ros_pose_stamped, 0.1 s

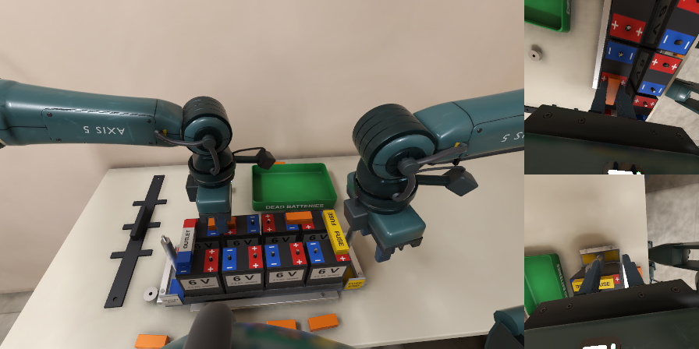R 288 -233 147, 0 -25 -97, -100 2 0, 38. L 394 12 119, 0 1 -100, -100 9 0, 17. Base. Head -10 42. Camera 111 -15 486, 73 -13 -67, -17 -98 0
right_pose: {position: {x: 0.2881, y: -0.2334, z: 0.1470}, orientation: {x: 0.696, y: -0.707, z: 0.090, w: 0.090}}
right_gripper: {position: 0.0383}
left_pose: {position: {x: 0.3935, y: 0.0120, z: 0.1185}, orientation: {x: -0.674, y: 0.739, z: 0.001, w: 0.004}}
left_gripper: {position: 0.0173}
base: {forward: 0.0000, left: 0.0000, turn_left: 0.000}
head: {pan: -0.175, tilt: 0.733}

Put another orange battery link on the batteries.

right_pose: {position: {x: 0.2601, y: -0.1804, z: 0.1488}, orientation: {x: 0.690, y: -0.701, z: 0.128, w: 0.129}}
left_pose: {position: {x: 0.3934, y: 0.0123, z: 0.1163}, orientation: {x: -0.674, y: 0.739, z: 0.001, w: 0.003}}
left_gripper: {position: 0.0004}
base: {forward: -0.0001, left: 0.0000, turn_left: 0.000}
